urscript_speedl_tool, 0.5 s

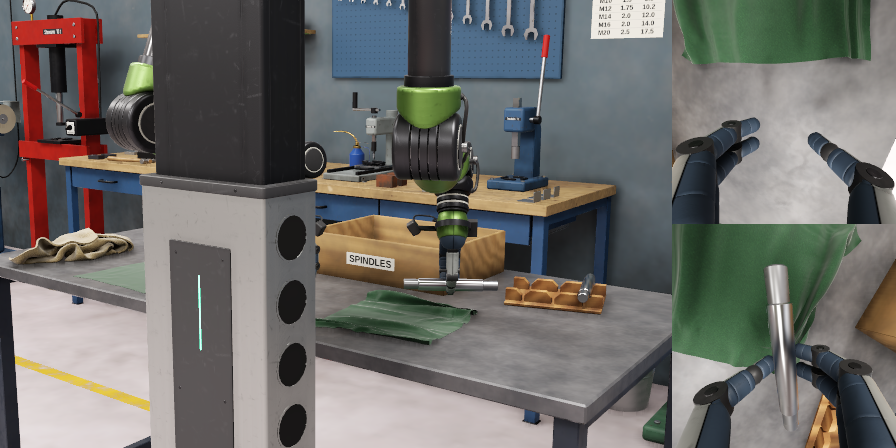R 221 392 1581, 2 97 25, 7 -25 97, 18, tips 0 -17 144, 12 18 146, -12 18 146. L -78 396 1631, 13 98 18, -58 22 -78, 52, tips 0 35 145, 12 -34 147, -12 -34 147. Base. Camera 458, 0 17 99, 100 0 0

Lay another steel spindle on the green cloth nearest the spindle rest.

speedl(in_tool([0.110, -0.072, -0.001, 0.05, -0.12, 0.52]), a=5) # right
rq_move(249) # right
set_thumb([0.000, -0.002, 0.000]) # right
set_index([0.000, -0.002, -0.002]) # right
set_middle([0.000, 0.000, -0.004]) # right
speedl(in_tool([0.000, 0.000, 0.000, 0.00, 0.00, 0.00]), a=5) # left
rq_move(150) # left
set_thumb([0.000, 0.000, 0.000]) # left
set_index([0.000, 0.000, 0.000]) # left
set_middle([0.000, 0.000, 0.000]) # left
set_base([0.000, 0.000, 0.000])
